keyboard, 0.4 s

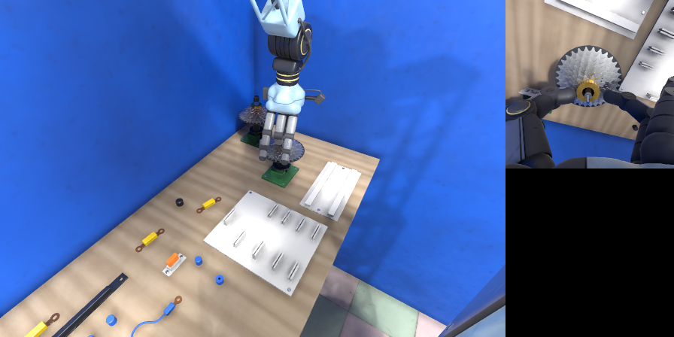R 88 446 654, 1 100 0, -30 0 -95, 42, tips 0 -34 158, 30 124 158, 0 32 160, -30 124 157. Camera 597, -1 66 75, 100 1 0

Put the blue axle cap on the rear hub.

> a8 r29 s16 q3 x12 thumb 0 6 0 middle 0 -7 0
